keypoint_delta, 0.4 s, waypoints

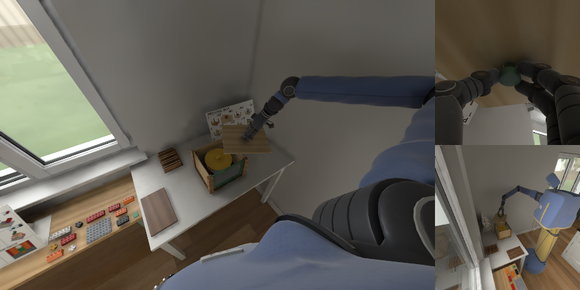R 174 631 671, -40 90 15, -34 1 -94, 21, tips 0 -22 176, 15 23 178, -15 22 178. Base. Head -23 47. Camera 913, 0 74 68, 100 0 0

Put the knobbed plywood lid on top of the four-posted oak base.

R369476461476500437512500463t500529486i500477491m500475490 E501500
